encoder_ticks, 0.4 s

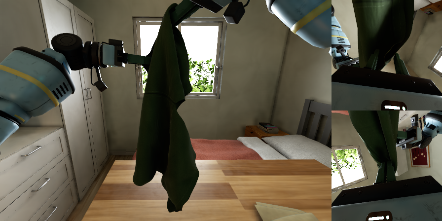R joints 146 11 -48 56 79 -75 6, 614 -25 677, 68 65 -35, -70 71 -2, 4. L joints 130 16 -49 43 125 -67 -44, 665 49 579, 22 -97 -10, 98 22 0, 42. Torso joints 396. Base. Head 0 15. Camera 211 0 549, 97 0 -26, 0 -100 0
3708,2176,1500,2683,2951,1197,2119,4,3532,2227,1490,2535,3474,1280,1545,42,396,0,0,2048,2047,2220

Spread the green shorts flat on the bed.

3708,2177,1501,2686,2950,1199,2122,2,3532,2226,1490,2534,3474,1279,1546,0,396,0,0,2048,2047,2220
